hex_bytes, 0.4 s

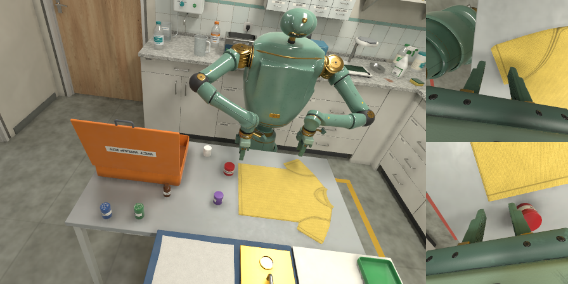R 237 862 1017, 1 100 -1, -7 -1 -100, 41. L 563 867 1092, -1 100 1, -6 1 -100, 41. Base. Camera 941, 7 62 79, 99 -11 0

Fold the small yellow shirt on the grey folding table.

88083398B800800800A05850853997800800800A07800800800
